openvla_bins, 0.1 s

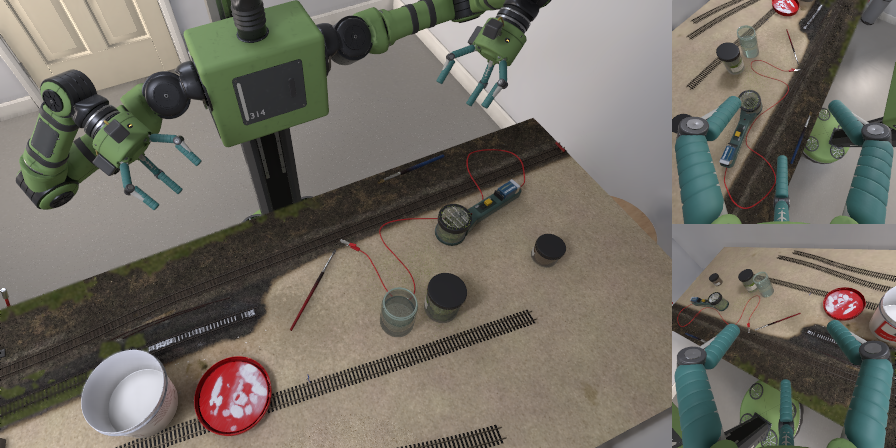R -269 -62 791, 73 66 18, -40 62 -68, 102. L 249 -245 896, -50 83 24, -87 -48 -15, 102. Camera 875, -4 -56 -83

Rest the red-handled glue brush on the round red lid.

135 125 129 127 126 130 155 128 128 128 128 128 128 255
